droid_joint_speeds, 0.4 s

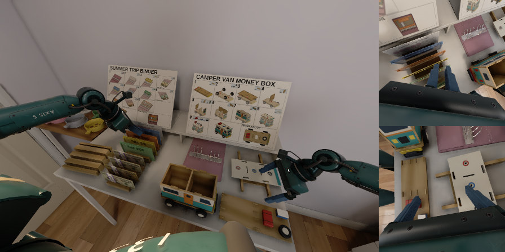R joints 75 54 -99 95 -69 52 -67, 451 -181 67, -3 54 -84, 100 7 1, 110. L joints 72 82 -75 109 -87 59 -11, 468 352 192, 38 -30 -87, -59 -81 2, 16. Torso joints 387. Base. Head 16 39. Camera 111 24 567, 75 22 -62, 28 -96 0

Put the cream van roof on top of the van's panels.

[0.11, -0.39, 0.08, -0.79, 0.33, 0.36, -0.37, 0.00, 0.01, 0.01, 0.00, 0.01, 0.00, 0.01, 0.01, 0.86, -0.002, 0.000, 0.000, 0.000, 0.00, 0.00]
